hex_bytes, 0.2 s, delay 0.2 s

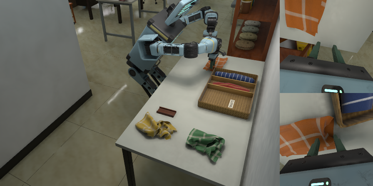R 533 989 1642, 0 100 0, -54 0 -84, 46. L 555 913 1886, 0 100 0, -88 0 47, 40. Base. Camera 1825, -4 60 80, 100 7 0

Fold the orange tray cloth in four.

7ED7EA79F80080080095A800800800800800800A22800800800
